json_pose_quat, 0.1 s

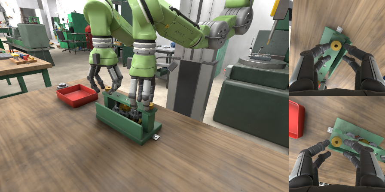R 524 -97 964, 0 0 -100, -38 93 0, 35, tips 18 -25 147, 18 25 147, -18 25 147, -18 -25 146. L 519 74 964, 0 0 -100, 92 40 0, 34, tips 19 25 147, 18 -25 147, -18 -24 147, -18 24 147. Base. Camera 832 311 1176, -72 -54 -44, -61 79 3
{"right": {"position": [0.524, -0.097, 0.964], "rotation": [0.001, 0.192, -0.981, 0.001], "gripper": 0.035, "thumb": [0.018, -0.025, 0.147], "index": [0.018, 0.025, 0.147], "middle": [-0.018, 0.025, 0.147], "ring": [-0.018, -0.025, 0.146]}, "left": {"position": [0.519, 0.074, 0.964], "rotation": [0.000, 0.546, 0.838, 0.002], "gripper": 0.034, "thumb": [0.019, 0.025, 0.147], "index": [0.018, -0.025, 0.147], "middle": [-0.018, -0.024, 0.147], "ring": [-0.018, 0.024, 0.147]}, "base": [0.000, 0.000, 0.000]}

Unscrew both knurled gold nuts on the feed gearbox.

{"right": {"position": [0.525, -0.105, 0.964], "rotation": [0.002, -0.052, -0.999, 0.000], "gripper": 0.034}, "left": {"position": [0.510, 0.073, 0.965], "rotation": [0.000, 0.733, 0.680, 0.001], "index": [0.018, -0.026, 0.146], "middle": [-0.018, -0.025, 0.147], "ring": [-0.018, 0.025, 0.147]}}
